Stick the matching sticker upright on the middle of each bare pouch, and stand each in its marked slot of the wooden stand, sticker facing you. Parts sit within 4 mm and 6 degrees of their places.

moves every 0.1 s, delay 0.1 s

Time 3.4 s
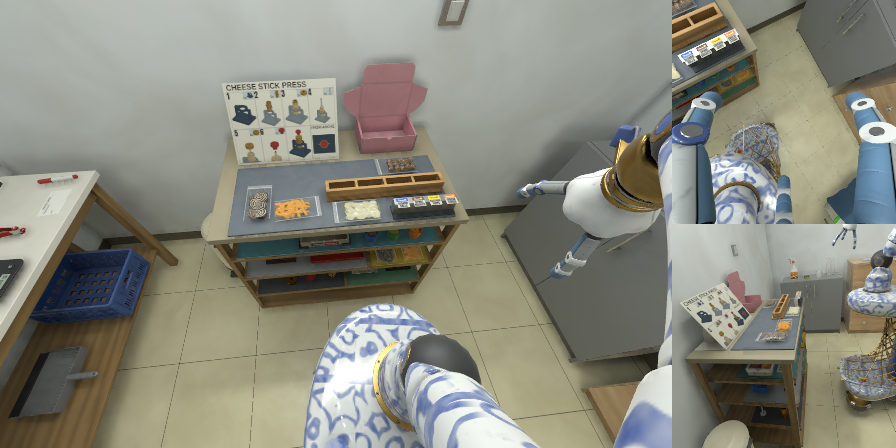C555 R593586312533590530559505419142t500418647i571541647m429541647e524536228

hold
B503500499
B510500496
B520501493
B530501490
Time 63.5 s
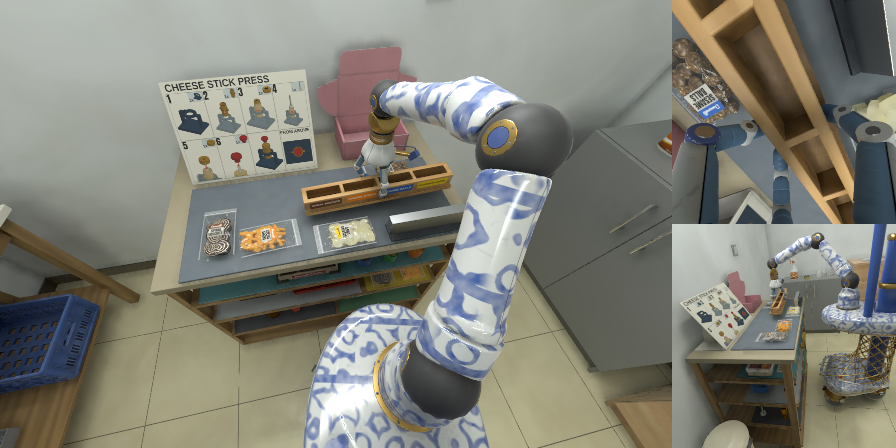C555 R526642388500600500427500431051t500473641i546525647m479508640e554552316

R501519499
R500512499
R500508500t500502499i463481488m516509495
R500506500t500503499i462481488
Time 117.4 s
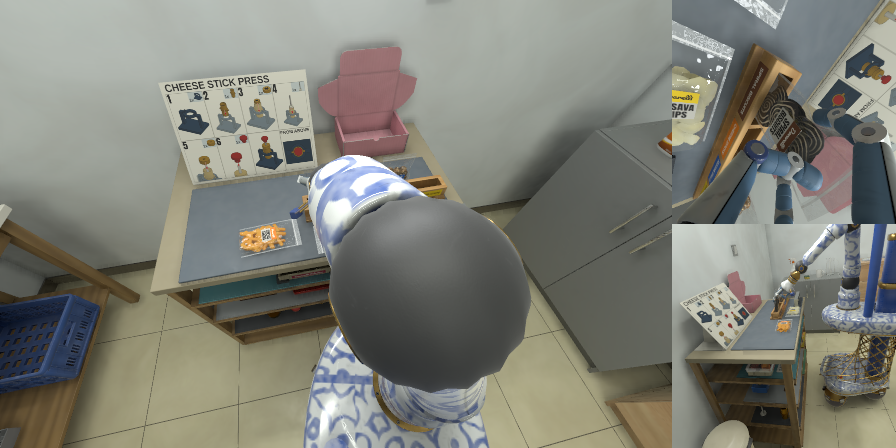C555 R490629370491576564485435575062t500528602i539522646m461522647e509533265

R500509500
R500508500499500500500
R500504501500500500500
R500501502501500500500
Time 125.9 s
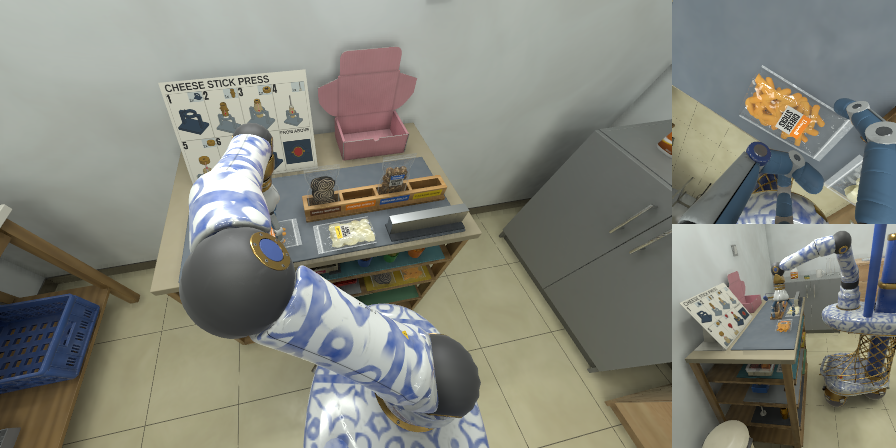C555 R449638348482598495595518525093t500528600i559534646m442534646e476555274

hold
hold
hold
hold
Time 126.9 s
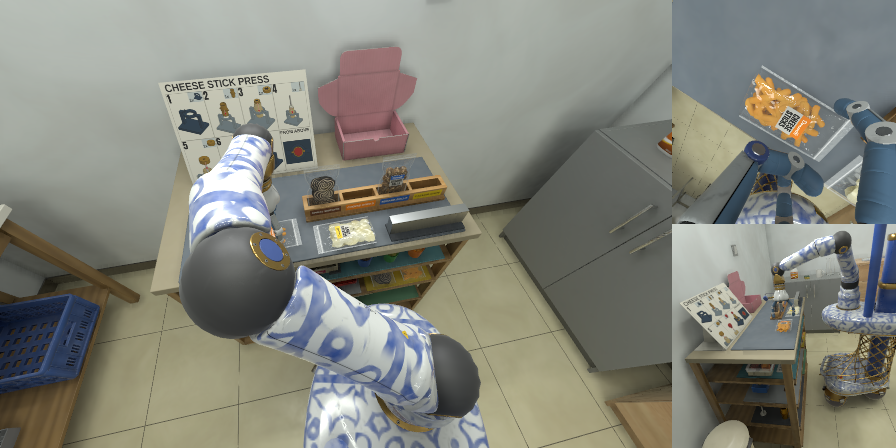C555 R448640348482598496595519525092t500527598i559534646m442534646e476556274

R499521500t500500502
R500518500
R500515500t500499498
R500509500t500499497
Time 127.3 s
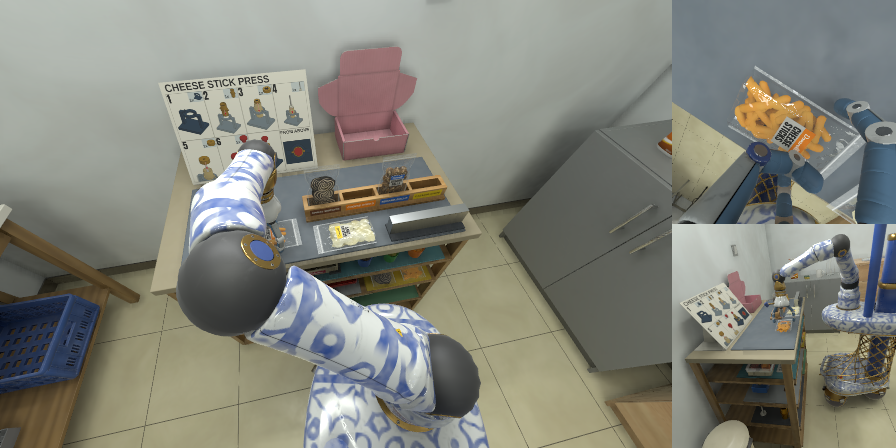C555 R448648348482598495595519526093t500527600i559534646m442534646e473559275

R500503500
hold
hold
Ri493496500m507495500
Ri484491502m516490502
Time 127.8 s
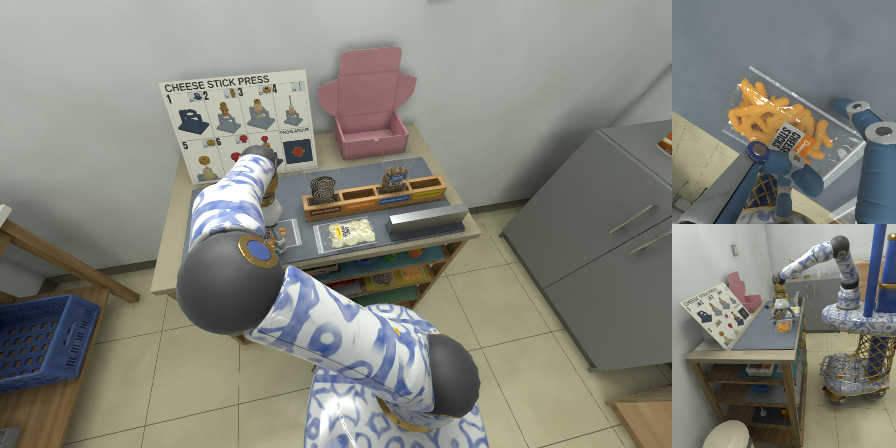C555 R448650348482598496595519526092t500526597i559534646m442534646e473560275

Rt500500501i484491501m516491501
Rt500501501i484491500m515492500
Rt500501502m509495499
hold
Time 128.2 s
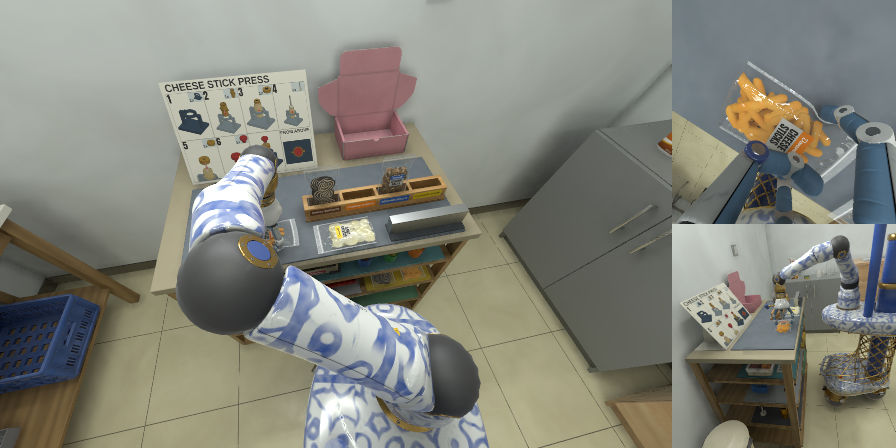C555 R448650348482598496595519526067t500527598i543525647m458524647e473560275

Rt500501502
Rt500501502
Rt500501503i498499500
hold
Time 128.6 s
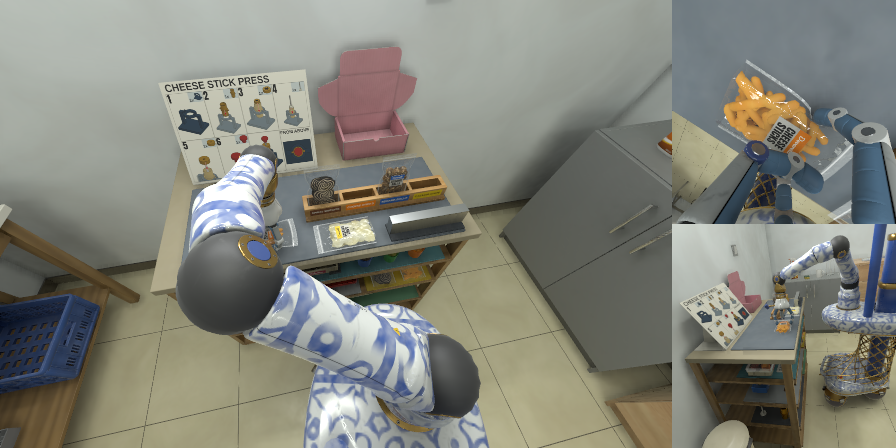C555 R448650348482598496595519526064t500529602i539522647m461522647e473560275

hold
hold
hold
hold
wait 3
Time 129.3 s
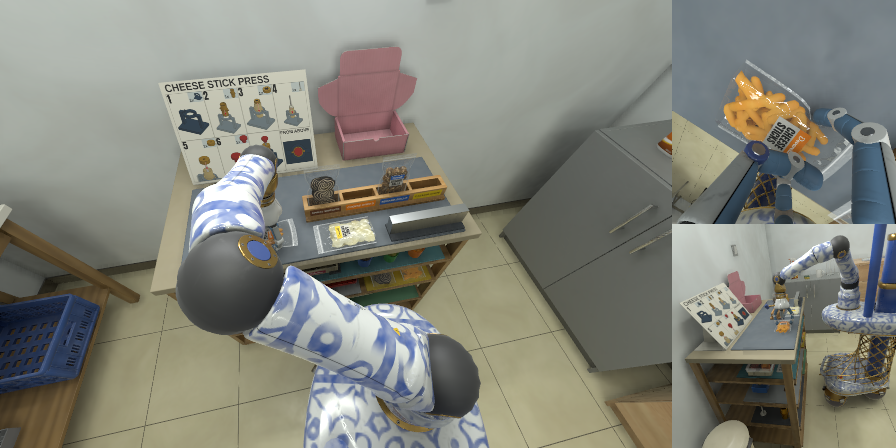C555 R448650348482598496595519526064t500529602i539522647m461522647e473560275

hold
hold
hold
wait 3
R500490500
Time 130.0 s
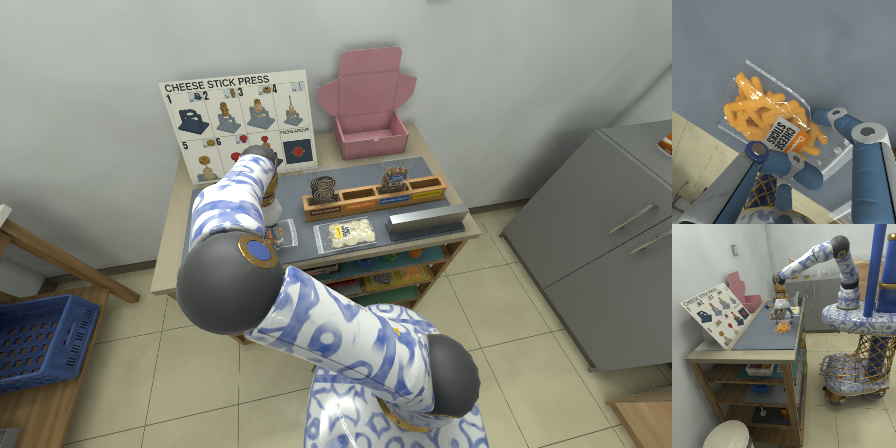C555 R448650348482598496595519526063t500529602i539522647m461522647e473560275

R500479500
R500467500
R500460500501499500500
R500452499507494501500e519478485
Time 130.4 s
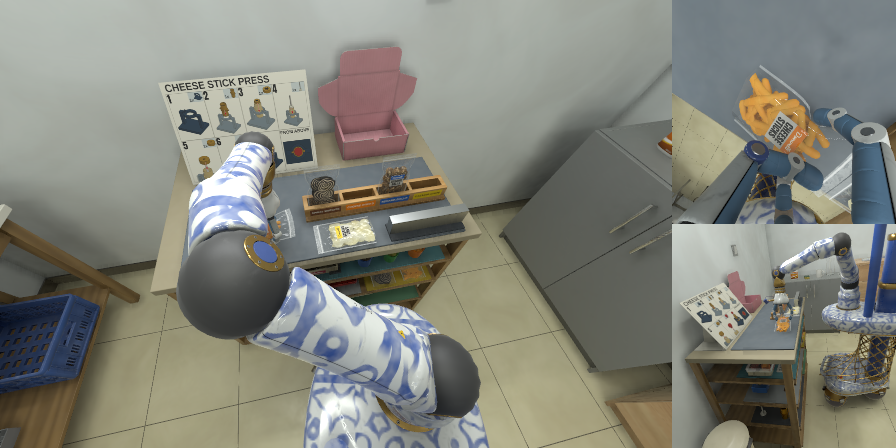C555 R448640348481598496595519526063t500529602i539522647m461522647e475557274

R501449499513489502500e525473476
R507449499519485502500e532470468
R515454500522482502500
R531466501522478500500
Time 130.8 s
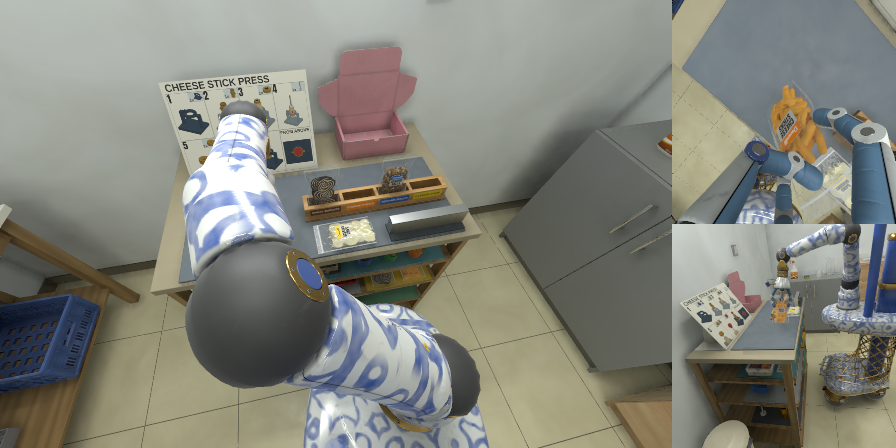C555 R451617348477596517587512549063t500529602i539522647m461522647e490543261

R545481503520476496500
R552491505515475492500
R552496505511475489500
R553498505509474487500
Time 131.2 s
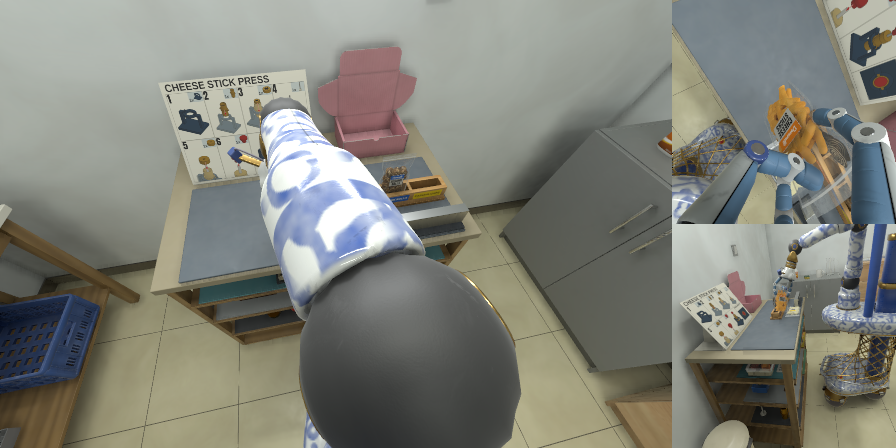C555 R471612350476592531564491576063t500529602i539522647m461522647e510533256

R553499505509474486500
R553500506509474484500
R552501508510475484500
R552502511514477484500
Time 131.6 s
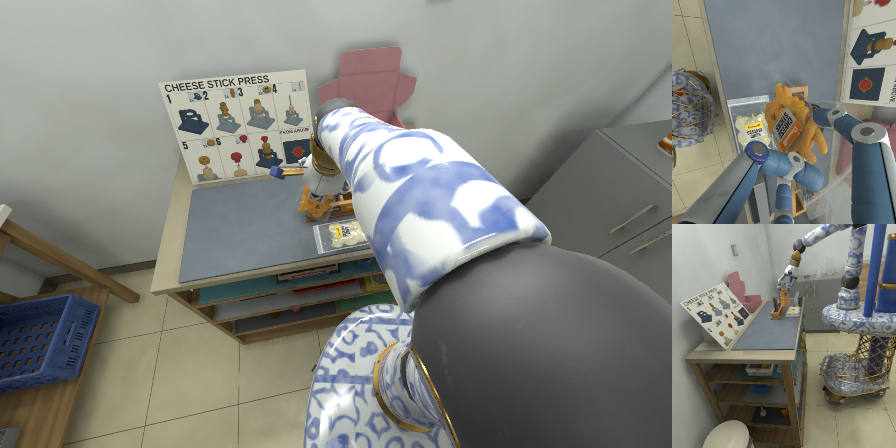C555 R490612353482592535533472590063t500529602i539522647m461522647e518531255

R550504515518479485500
R545506522522481486500
R538508529523484489500
R527510533519489491500
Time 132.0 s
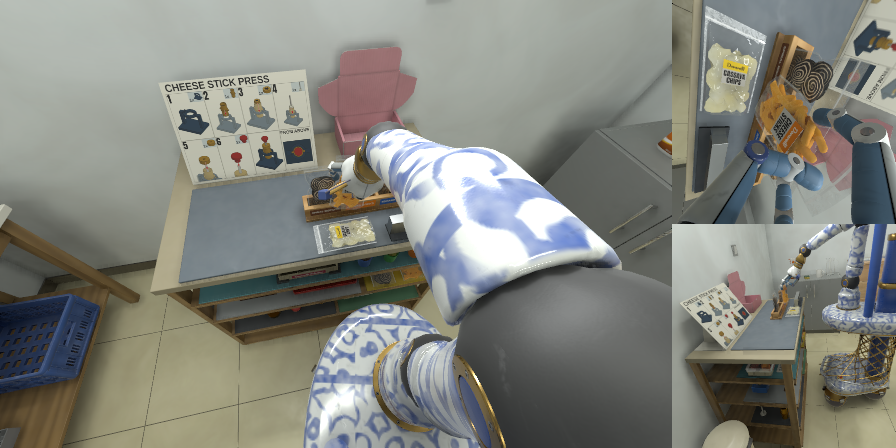C555 R511615363486581557496442581063t500529602i539522647m461522647e525530253

R516510533513492493500
R506508527507496496500
R501505519504499498500
R499501510
